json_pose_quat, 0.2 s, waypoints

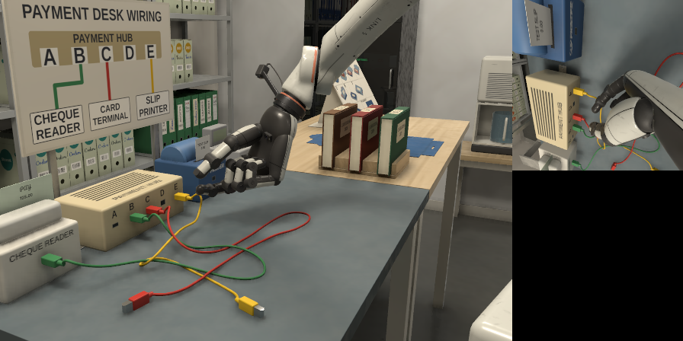R 698 133 964, 30 92 -25, 10 -29 -95, 3, tips 19 58 175, 30 100 178, 9 64 89, -14 61 79, -30 59 72. Base. Camera 21 728 1223, 65 -71 -27, -74 -68 0
{"arm": {"position": [0.698, 0.133, 0.964], "rotation": [0.592, -0.789, 0.051, -0.154], "gripper": 0.003, "thumb": [0.019, 0.058, 0.175], "index": [0.030, 0.100, 0.178], "middle": [0.009, 0.064, 0.089], "ring": [-0.014, 0.061, 0.079], "little": [-0.030, 0.059, 0.072]}, "base": [0.000, 0.000, 0.000]}

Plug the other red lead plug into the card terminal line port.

{"arm": {"position": [0.667, 0.169, 0.959], "rotation": [0.553, -0.806, -0.095, -0.188], "gripper": 0.002, "thumb": [0.019, 0.059, 0.176], "ring": [-0.014, 0.062, 0.079], "little": [-0.029, 0.059, 0.072]}}
